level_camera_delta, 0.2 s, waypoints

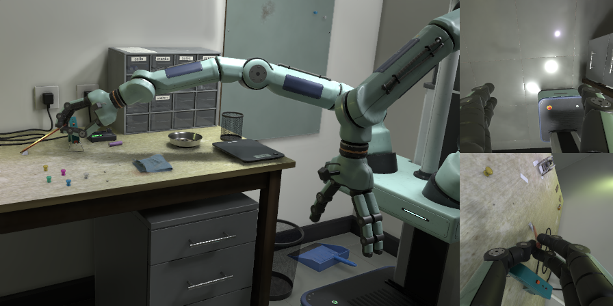R -490 440 1612, -86 50 -4, -49 -83 27, 0, tips 0 -8 176, 15 10 177, -15 3 175. L 286 497 1087, 0 100 0, -54 0 84, 152, tips 0 92 177, 15 -91 178, -15 -91 178. Camera 532, 2 29 96, 100 -6 0

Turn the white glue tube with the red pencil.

R505496501501500497500t500514493i500479489m500493497 L500500500
